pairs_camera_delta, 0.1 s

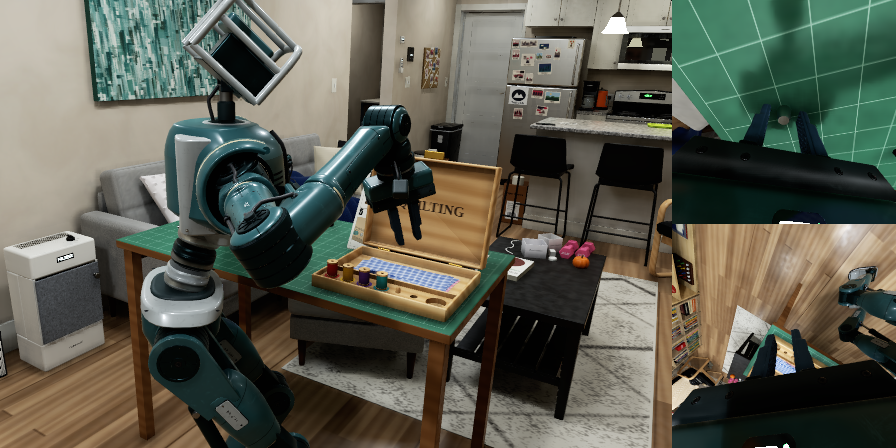R 128 19 959, 23 85 48, -95 31 -10, 22. L -216 -38 2065, -7 93 37, -85 13 -51, 37. Base. Camera 594, 3 -96 -29

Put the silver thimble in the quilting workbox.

L: position x=+0 y=+0 z=+0 grip=-28
